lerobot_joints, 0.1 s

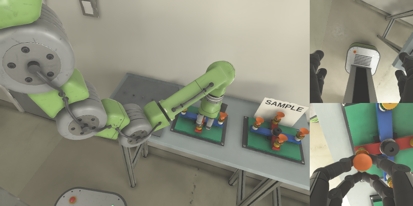R joints 55 10 19 83 122 146 87, 335 -558 85, 0 0 -100, 94 -35 0, 11, tips 18 -11 145, 18 15 146, -18 5 146, -18 -4 147. L joints -17 -34 82 66 117 151 -126, 416 93 169, 0 0 -100, 17 -98 0, 126, tips 18 74 147, 18 -74 147, -18 -74 147, -18 74 147. Torso joints 817. Base. Camera -157 -430 721, 67 10 -74, 15 -99 0
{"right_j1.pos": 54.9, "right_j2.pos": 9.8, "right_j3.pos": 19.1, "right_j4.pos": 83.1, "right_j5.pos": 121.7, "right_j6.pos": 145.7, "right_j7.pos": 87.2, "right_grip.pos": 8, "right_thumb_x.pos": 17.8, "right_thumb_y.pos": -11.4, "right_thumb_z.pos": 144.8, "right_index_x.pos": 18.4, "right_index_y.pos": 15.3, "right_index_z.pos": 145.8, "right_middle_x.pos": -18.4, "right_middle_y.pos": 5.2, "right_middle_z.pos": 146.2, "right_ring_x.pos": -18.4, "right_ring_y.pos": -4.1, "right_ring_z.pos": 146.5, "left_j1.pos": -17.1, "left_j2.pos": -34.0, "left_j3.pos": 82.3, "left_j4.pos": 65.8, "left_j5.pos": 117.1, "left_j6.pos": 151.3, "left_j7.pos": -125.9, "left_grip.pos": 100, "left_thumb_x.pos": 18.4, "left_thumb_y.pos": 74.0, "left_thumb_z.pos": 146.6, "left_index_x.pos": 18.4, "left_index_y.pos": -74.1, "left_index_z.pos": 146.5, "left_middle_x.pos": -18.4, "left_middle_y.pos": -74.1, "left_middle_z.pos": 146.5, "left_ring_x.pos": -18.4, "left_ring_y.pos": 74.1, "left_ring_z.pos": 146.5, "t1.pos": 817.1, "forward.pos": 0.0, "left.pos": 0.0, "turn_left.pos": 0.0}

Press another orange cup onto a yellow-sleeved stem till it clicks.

{"right_j1.pos": 55.1, "right_j2.pos": 10.0, "right_j3.pos": 18.9, "right_j4.pos": 82.9, "right_j5.pos": 122.0, "right_j6.pos": 145.5, "right_j7.pos": 87.2, "right_grip.pos": 0, "right_thumb_x.pos": 17.9, "right_thumb_y.pos": -4.4, "right_thumb_z.pos": 141.8, "right_index_x.pos": 18.4, "right_index_y.pos": 5.3, "right_index_z.pos": 141.8, "right_middle_x.pos": -18.4, "right_middle_y.pos": -5.8, "right_middle_z.pos": 141.2, "right_ring_x.pos": -18.4, "right_ring_y.pos": 6.9, "right_ring_z.pos": 141.5, "left_j1.pos": -17.1, "left_j2.pos": -33.9, "left_j3.pos": 82.2, "left_j4.pos": 65.8, "left_j5.pos": 117.1, "left_j6.pos": 151.3, "left_j7.pos": -125.8, "left_grip.pos": 100, "left_thumb_x.pos": 18.4, "left_thumb_y.pos": 74.0, "left_thumb_z.pos": 146.6, "left_index_x.pos": 18.4, "left_index_y.pos": -74.1, "left_index_z.pos": 146.5, "left_middle_x.pos": -18.4, "left_middle_y.pos": -74.1, "left_middle_z.pos": 146.5, "left_ring_x.pos": -18.4, "left_ring_y.pos": 74.1, "left_ring_z.pos": 146.5, "t1.pos": 817.4, "forward.pos": -0.1, "left.pos": 0.0, "turn_left.pos": 0.0}
